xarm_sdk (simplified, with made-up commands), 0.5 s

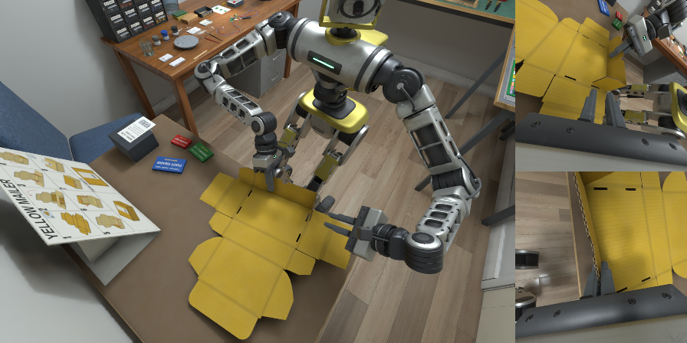R 415 84 42, 27 46 -84, 90 20 40, 3. L 417 295 115, 1 -80 -60, -91 -25 32, 17. Base. Camera 724 314 691, -41 -39 -83, -70 72 1
right.set_servo_cartesian([415.5, 84.4, 42.3, 154.6, -21.1, 112.1])
right.set_gripper_position(20)
left.set_servo_cartesian([417.3, 295.3, 115.5, 152.4, -46.9, -53.7])
left.set_gripper_position(132)
base.move(0.0, 0.0, 0.0)

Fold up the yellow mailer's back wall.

right.set_servo_cartesian([428.0, 63.8, 57.7, 153.2, -28.4, 120.4])
right.set_gripper_position(0)
left.set_servo_cartesian([422.4, 340.8, 132.2, 116.3, -30.3, -14.2])
left.set_gripper_position(332)
